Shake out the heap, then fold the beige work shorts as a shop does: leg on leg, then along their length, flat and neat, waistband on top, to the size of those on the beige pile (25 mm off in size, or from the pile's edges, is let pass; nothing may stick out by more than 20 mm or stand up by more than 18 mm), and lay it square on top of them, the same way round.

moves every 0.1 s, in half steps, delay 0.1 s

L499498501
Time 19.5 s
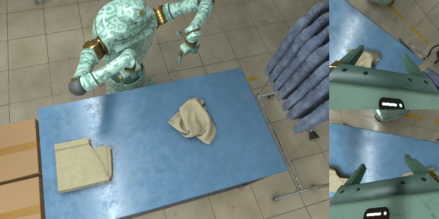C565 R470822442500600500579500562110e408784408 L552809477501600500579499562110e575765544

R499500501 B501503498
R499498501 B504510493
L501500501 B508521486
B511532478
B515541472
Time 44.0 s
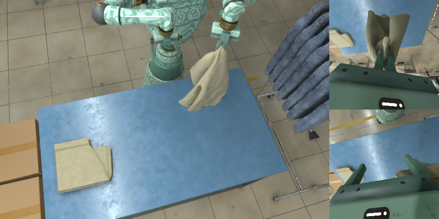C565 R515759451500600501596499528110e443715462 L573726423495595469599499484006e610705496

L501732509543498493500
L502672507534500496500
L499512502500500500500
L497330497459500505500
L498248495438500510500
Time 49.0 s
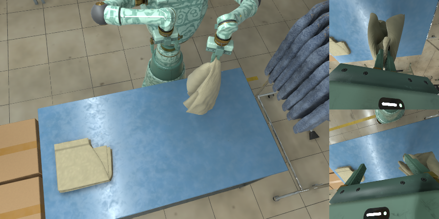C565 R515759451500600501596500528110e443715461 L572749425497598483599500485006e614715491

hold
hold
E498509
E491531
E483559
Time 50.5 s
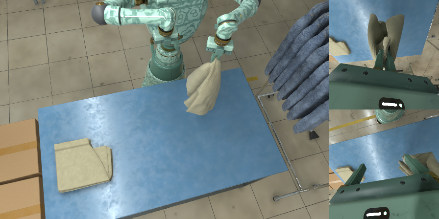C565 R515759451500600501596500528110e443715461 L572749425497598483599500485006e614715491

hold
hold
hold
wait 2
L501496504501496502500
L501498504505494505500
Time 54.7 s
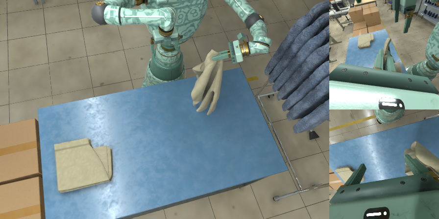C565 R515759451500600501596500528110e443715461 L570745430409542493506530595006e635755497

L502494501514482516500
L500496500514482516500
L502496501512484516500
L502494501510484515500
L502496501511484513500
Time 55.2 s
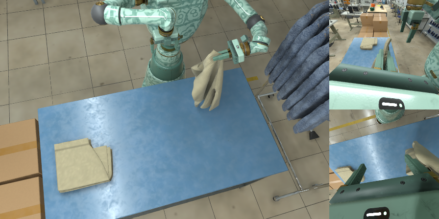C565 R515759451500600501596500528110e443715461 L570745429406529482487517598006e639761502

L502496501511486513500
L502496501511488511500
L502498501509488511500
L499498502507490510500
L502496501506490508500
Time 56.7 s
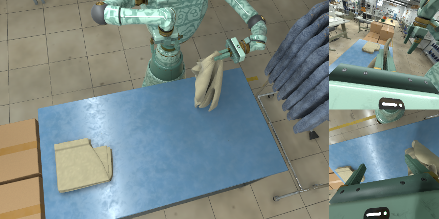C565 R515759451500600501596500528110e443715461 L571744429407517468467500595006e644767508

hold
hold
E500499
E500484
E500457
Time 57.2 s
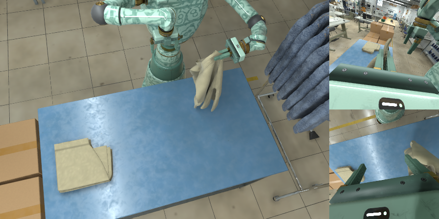C565 R515759451500600501596500528110e443715461 L570744429407517468467500595006e644767508

E500430
E500416
E500425
hold
hold
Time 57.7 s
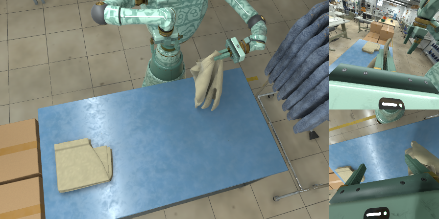C565 R515759451500600501596500528110e443715461 L570744429407517468467500595006e644767508

hold
hold
hold
hold
hold
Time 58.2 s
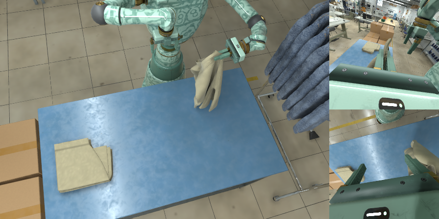C565 R515759451500600501596500528110e443715461 L570744429407517468467500595006e644767508

hold
hold
hold
hold
hold
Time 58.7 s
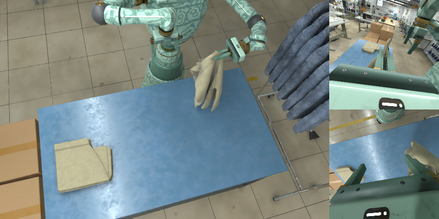C565 R515759451500600501596500528110e443715461 L570744429407517468467500595006e644767508

hold
hold
hold
hold
hold
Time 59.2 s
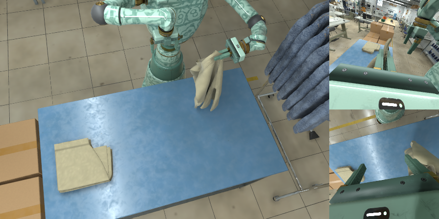C565 R515759451500600501596500528110e443715461 L570744429407517468467500595006e644767508

hold
hold
hold
hold
R508500502495498496492
R516500502488494492485
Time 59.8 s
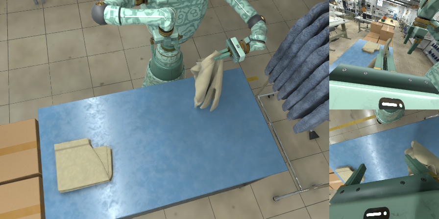C565 R515759451500600501596500528110e443715461 L570744429407517468467500595006e644767508

R522500502484492491500
R527500501482492491492
R531500502478490488500
R532500503475488487493
R537500502473488486500
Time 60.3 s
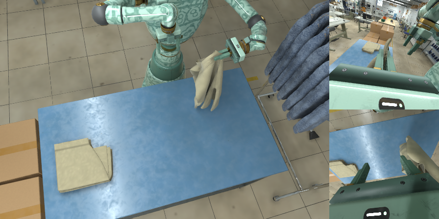C565 R521760451509599486594497534087e444715461 L570744429407517468467500595006e644767508

R539498501471486484492
R541498501471486484500 L501498502
R541498503471486484492
R543498504471486484500
R542498505471486484493
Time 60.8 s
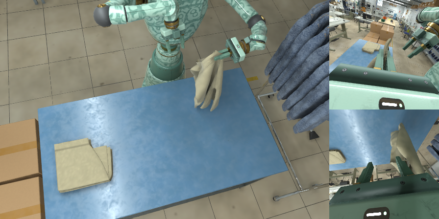C565 R531760451525590463588495546064e446716460 L570744429407517468467500595006e644767508

R540496505471486484500
R538496504471486484492
R538496504473486486500
R536496506475488487492
R532496505477490487500
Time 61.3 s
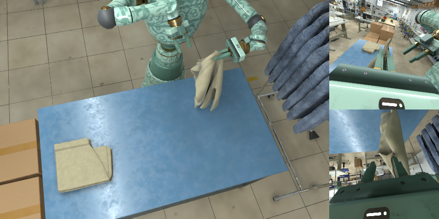C565 R542759452542573446581496558049e450717458 L570744429407517468467500595006e644767508

R529496506478490488493
R524498505482492491500
R518498503488494492500
R510498503493496496500
hold
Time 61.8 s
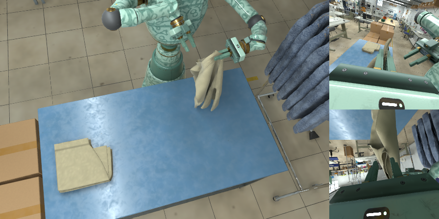C565 R549758453553558438576500565034e455717456 L571744429407517468467500595006e644767508

hold
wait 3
R499498502
hold
hold
hold
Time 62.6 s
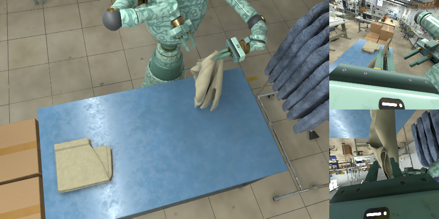C565 R550758453553557438576500565034e455717456 L571744429407517468467500595006e644767508

R500502494502504501497
R502506484505510504500
R506510477507514504500
R509512474509518507495
R508514471509520507500
R508512471509518507500
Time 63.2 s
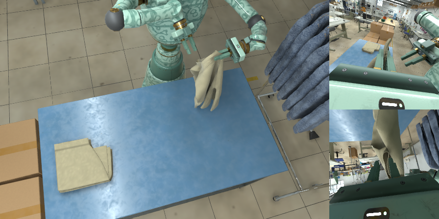C565 R551760448546562436582499558026e459717455 L571744429407517468467500595006e644767508

R506510477509516507500
R505508483507512504500
R502504492
R499500498500502500500
hold
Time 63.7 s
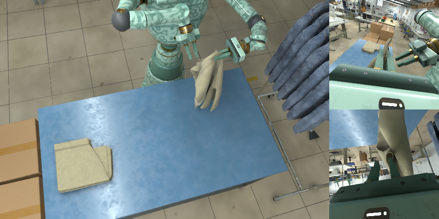C565 R553763443535568436588500547026e465716455 L571744429407517468467500595006e644767508

hold
hold
hold
R499500502
hold
R502504499
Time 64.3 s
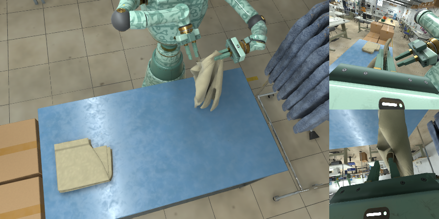C565 R553763443535568435588500547026e465716455 L571744429407517468467500595006e644767508

R508514494
R511520489
R510520488
R508516488
R508516486
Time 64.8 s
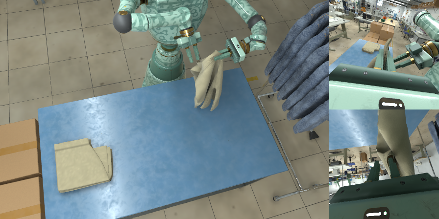C565 R555767440535568435588500547026e467718454 L571744429407517468467500595006e644767508

R509518484
R509518484
R508512488500500500490
hold
R501500502500500500493
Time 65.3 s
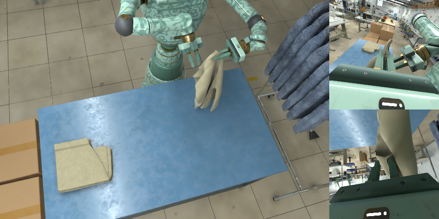C565 R557771436535568435588500547016e469722453 L571744429407517468467500595006e644767508

R503498505
R503498503500500500492
hold
R501500502
hold
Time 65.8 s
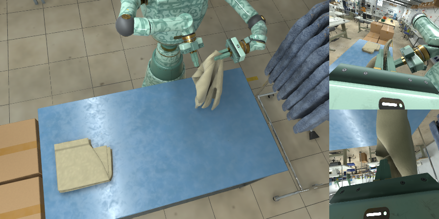C565 R558771436534568435588500547000e469722452 L571744429407517468467500595006e644767508

hold
hold
hold
hold
hold
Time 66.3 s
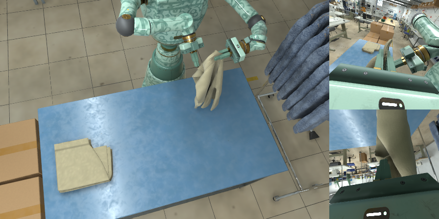C565 R558771436534568435588500547000e470722452 L571744429407517468467500595006e644767508

hold
hold
hold
hold
hold
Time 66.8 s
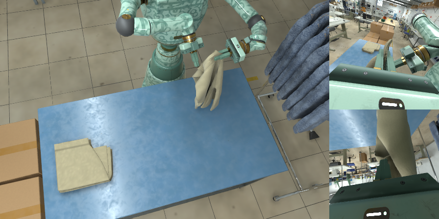C565 R558771436534568435588500547000e470722452 L571744429407517468467500595006e644767508

hold
hold
hold
hold
hold
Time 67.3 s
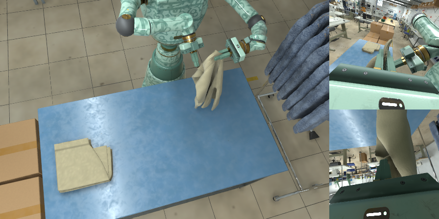C565 R558771436534568435588500547000e470722452 L571744429407517468467500595006e644767508

hold
hold
hold
hold
hold
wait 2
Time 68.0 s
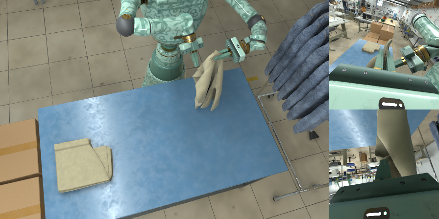C565 R558771436534568435588500547000e470722452 L571744429407517468467500595006e644767508

hold
hold
hold
hold
hold
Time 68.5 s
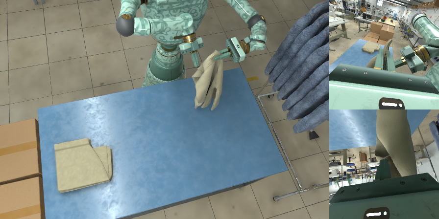C565 R558771436534568435588500547000e470722452 L571744429407517468467500595006e644767508

hold
hold
hold
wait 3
R498492508500500500512
R498486514500500500523
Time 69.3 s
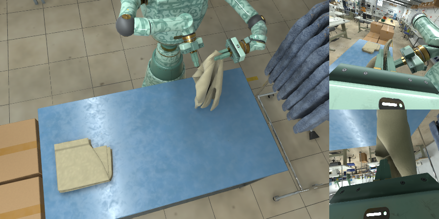C565 R558771436534568435588500547000e470722452 L571744429407517468467500595006e644767508

R497478520
R495476524500500500512
R495474524
R495476524500500500511
R497478520
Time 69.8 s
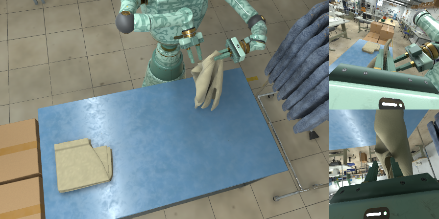C565 R557766441534568435588500547035e470718454 L571744429407517468467500595006e644767508

R497484518e503494503
R499490510
hold
hold
hold
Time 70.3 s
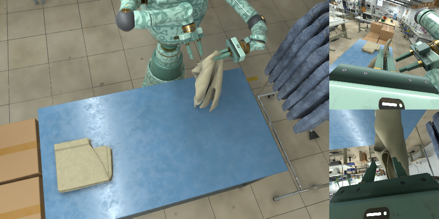C565 R557763445535568435588500547046e470716455 L571744429407517468467500595006e644767508

hold
hold
hold
hold
hold
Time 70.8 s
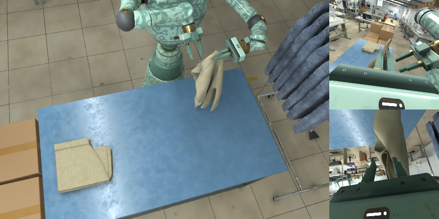C565 R557763445535568435588500547046e470716455 L571744429407517468467500595006e644767508

hold
hold
hold
hold
hold
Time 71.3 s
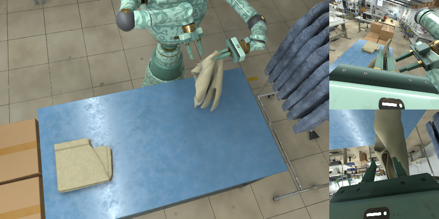C565 R557763445535568435588500547046e470716455 L571744429407517468467500595006e644767508

hold
hold
hold
hold
hold
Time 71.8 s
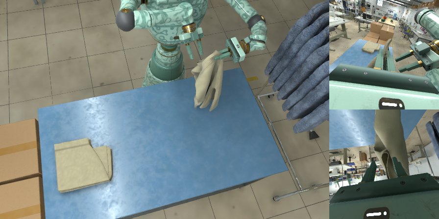C565 R557763445535568435588500547046e470716455 L571744429407517468467500595006e644767508

hold
hold
hold
hold
hold
hold
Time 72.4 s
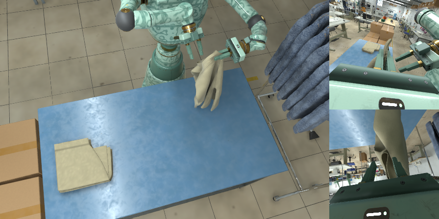C565 R557763445535568435588500547046e470716455 L571744429407517468467500595006e644767508

hold
hold
hold
hold
hold
R501504498500500500497
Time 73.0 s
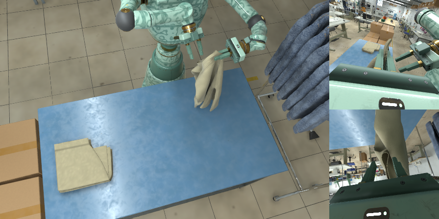C565 R557763445535568435588500547046e470716455 L571744429407517468467500595006e644767508

R504510493500500500496
R508514488
R510518486
R510520486
R510518486498500499496
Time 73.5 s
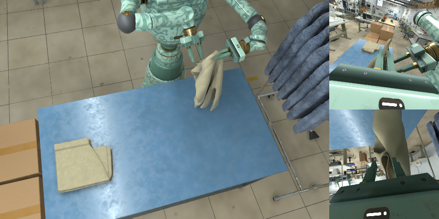C565 R558767442534568436588500547042e471718454 L571744429407517468467500595006e644767508

R509514490
R506512493500500500500
R504506495
hold
hold
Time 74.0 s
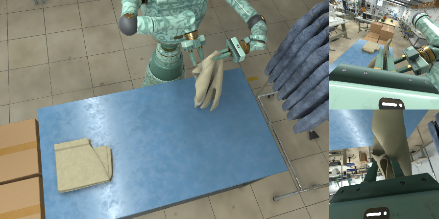C565 R560770439534568435588500547038e473721453 L571744429407517468467500595006e644767508

hold
hold
hold
hold
hold
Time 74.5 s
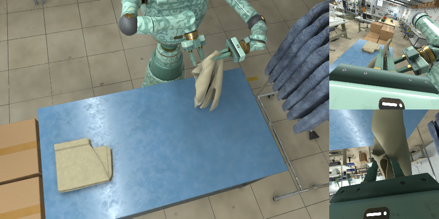C565 R560770439534568435588500547038e473721453 L571744429407517468467500595006e644767508

hold
hold
hold
hold
hold
hold
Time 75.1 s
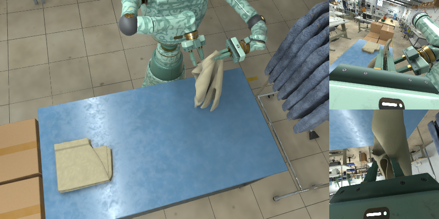C565 R560770439534568435588500547038e473721453 L571744429407517468467500595006e644767508

hold
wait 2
R500500500500500500490
R498500499500500500481
R498502499
R498502499500500500490
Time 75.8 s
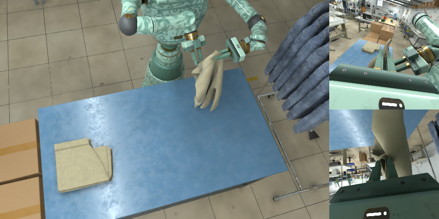C565 R560770439534568435588500547019e473721453 L571744429407517468467500595006e644767508

hold
R501500498500500500495
hold
R500502500
hold
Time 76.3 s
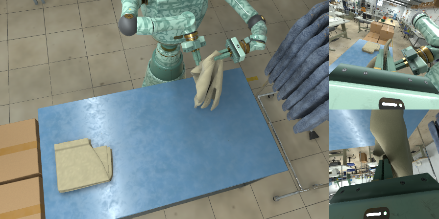C565 R560770438534568435588500547003e473721453 L571744429407517468467500595006e644767508

hold
hold
hold
hold
hold
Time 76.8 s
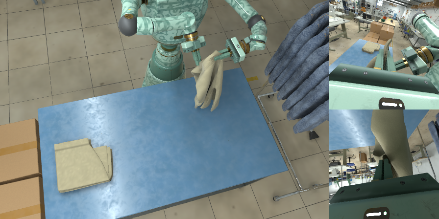C565 R560771438534568435588500547003e473721453 L571744429407517468467500595006e644767508

hold
hold
hold
R490486493
R477472485
R469460479
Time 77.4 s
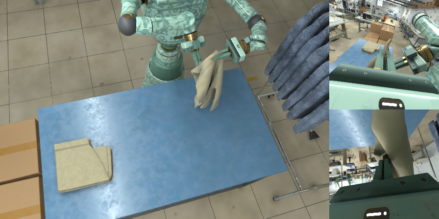C565 R559769437534568435588500547003e472721453 L571744429407517468467500595006e644767508

R461452475
R460446472
R459444470
R458446472
R460448472
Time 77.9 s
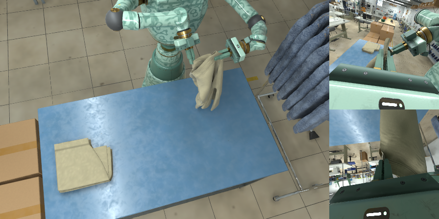C565 R549756430535568435588500547003e459717456 L571744429407517468467500595006e644767508

R465456476
R472464480e473498509 L501500502501500498511
R482478489e486502504 L506500502
R493488494 L507502504501500498516
R501490496498502499500 L507502504500500500500
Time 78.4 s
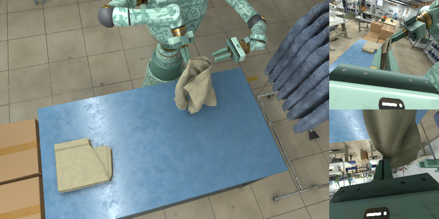C565 R542747425535568436588500547003e450715458 L571744429407517468467500595031e644767508

R501488496 L507502504500500500517
R500488500 L507500504
R498488499 L509500505
R501484496496500499500 L515506506501500496500
R504476495494502498500 L524512511502500494503
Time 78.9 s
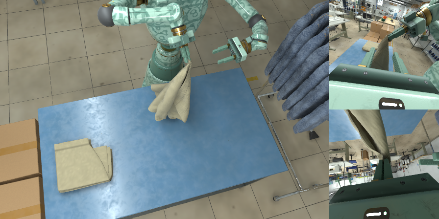C565 R542745424534568435589500546003e451714459 L573744430407518468467500595050e645767509

R505468495493504496500 L533514515502500492500
R505462495489506495500 L541518518503500488500
R506456493487508494500 L546522521504500487500
R507454491487508494500 L548524522506500487503
R507452490487506494500 L552524523506500485500
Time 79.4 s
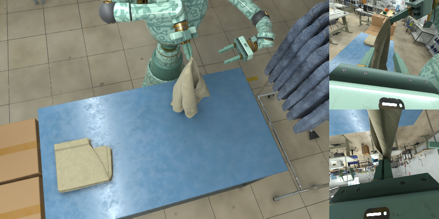C565 R543736421533561428591500542003e452711460 L583749434409527468467500594056e650765514

R507452491487506494500 L550524520504500485500
R505454491487506494500 L548522520504502487500
R504458493489506495500 L542520520506502487504
R504466493491506495500 L537516517503500488500
R503474497493504496500 L528514512502500492500
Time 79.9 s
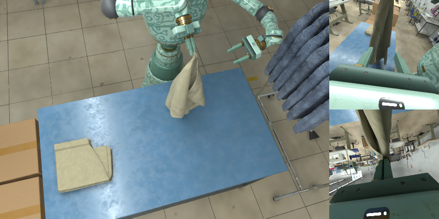C565 R545725419532552421593500537003e455706462 L596755439413539470467500595060e655762521

R502484499 L514508508
R500492500 L505502504501500498500
hold
hold
hold
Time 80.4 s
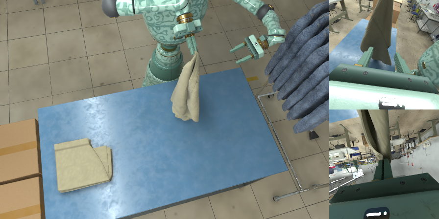C565 R546722418531550419593500536003e456704462 L599757440414542470467500595060e657762523

hold
hold
hold
hold
hold
